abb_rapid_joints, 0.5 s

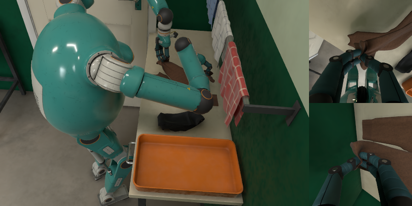R joints 65 44 -56 113 -146 96 99, 528 -145 928, 59 -13 -79, -68 44 -58, 0, tips 0 -8 146, 12 5 147, -12 4 147. L joints 119 42 -111 109 -73 55 -8, 396 51 931, 1 -1 -100, 3 -100 1, 0, tips 0 8 146, 12 -6 146, -12 -5 147. Torso joints 481. Base. Camera -204 -882 1760, 36 59 -72, 88 -48 4
T_ROB_R: MoveAbsJ [64.9,44.4,-56.0,113.1,-145.6,96.1,99.2], vmax, fine, tool0;
T_ROB_R: g_MoveTo 0.0;
T_ROB_R: Set_thumb [0.0,-8.0,145.8];
T_ROB_R: Set_index [11.5,5.4,146.8];
T_ROB_R: Set_middle [-11.5,4.3,147.2];
T_ROB_L: MoveAbsJ [118.7,41.6,-111.4,108.6,-72.5,55.4,-8.4], vmax, fine, tool0;
T_ROB_L: g_MoveTo 0.0;
T_ROB_L: Set_thumb [0.0,7.7,145.5];
T_ROB_L: Set_index [11.5,-5.9,146.4];
T_ROB_L: Set_middle [-11.5,-5.4,146.6];
Set_torso [481.4];
Set_base [0.0,0.0,0.0];

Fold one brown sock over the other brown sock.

T_ROB_R: MoveAbsJ [65.1,43.9,-56.2,112.5,-145.7,96.2,99.1], vmax, fine, tool0;
T_ROB_R: Set_thumb [0.0,15.3,133.0];
T_ROB_R: Set_index [11.5,-12.2,137.6];
T_ROB_R: Set_middle [-11.5,-15.0,137.6];
T_ROB_L: MoveAbsJ [118.5,41.9,-111.5,108.5,-72.6,55.3,-8.9], vmax, fine, tool0;
T_ROB_L: Set_thumb [0.0,-14.4,133.3];
T_ROB_L: Set_index [11.5,10.8,138.2];
T_ROB_L: Set_middle [-11.5,11.4,138.4];
Set_base [-28.7,-33.7,-3.0];
